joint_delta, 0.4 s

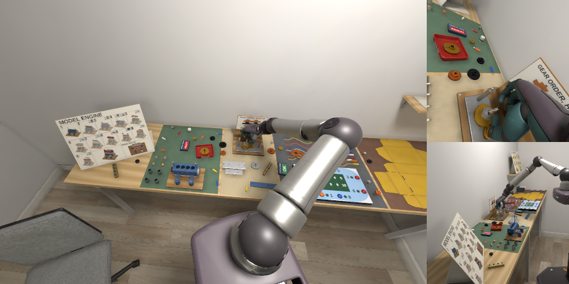R joints 59 72 41 79 -5 22 -71, 599 -231 89, 3 1 -100, 90 44 3, 15, tips 17 26 107, 17 68 108, 6 44 74, -10 40 65, -21 39 58. Torso joints 859. Base. Camera 17 132 879, 61 -16 -78, -25 -97 0

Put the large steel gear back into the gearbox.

R633445530658489466455499t500500500i500500500m500500500r500500501l500500501 B500500500
